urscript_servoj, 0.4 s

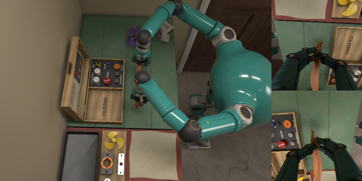R joints 135 57 -80 87 108 -96 -119, 550 -108 923, -1 -1 -100, -100 0 1, 0, tips 0 -6 142, 12 6 144, -12 8 145. L joints 146 58 -98 87 -63 87 56, 554 116 924, -1 1 -100, 100 -1 -1, 0, tips 0 5 142, 12 -8 144, -12 -8 144. Torso joints 311. Base. Camera 614 646 2126, -3 -44 -90, -100 -2 4
servoj([2.3489, 0.9904, -1.4038, 1.5269, 1.8828, -1.6841, -2.0735]) # right
rq_move(255) # right
set_thumb([0.000, -0.006, 0.142]) # right
set_index([0.012, 0.006, 0.144]) # right
set_middle([-0.012, 0.008, 0.145]) # right
servoj([2.5420, 1.0068, -1.7129, 1.5179, -1.1033, 1.5263, 0.9718]) # left
rq_move(255) # left
set_thumb([0.000, 0.005, 0.142]) # left
set_index([0.012, -0.008, 0.144]) # left
set_middle([-0.012, -0.008, 0.144]) # left
set_torso([0.311])
set_base([0.000, 0.000, 0.0000])

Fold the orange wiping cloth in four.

servoj([2.3223, 1.0791, -1.3707, 1.7769, 1.8979, -1.6368, -1.9172]) # right
set_thumb([0.000, 0.018, 0.126]) # right
set_index([0.012, -0.012, 0.134]) # right
set_middle([-0.012, -0.012, 0.134]) # right
servoj([2.5567, 1.0989, -1.7035, 1.7645, -1.1110, 1.4757, 1.1190]) # left
set_thumb([0.000, -0.018, 0.126]) # left
set_index([0.012, 0.012, 0.134]) # left
set_middle([-0.012, 0.013, 0.134]) # left
